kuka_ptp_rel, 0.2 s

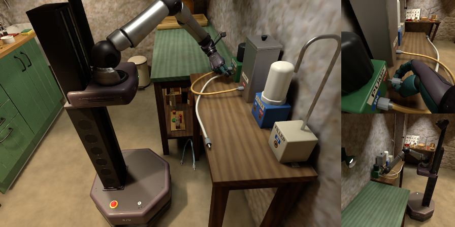R joints -32 66 13 67 113 -75 3, 636 236 852, 60 -8 -79, -12 -99 1, 15, tips 15 32 124, 24 61 125, 7 64 126, -10 43 56, -22 42 51. Torso joints 681. Base. Camera 333 -790 1402, -3 78 -62, 100 -2 -7

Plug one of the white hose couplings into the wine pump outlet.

PTP_REL {A1 0.14, A2 0.60, A3 0.01, A4 -1.43, A5 -0.01, A6 -0.22, A7 -0.89}
GRIP(0.1)
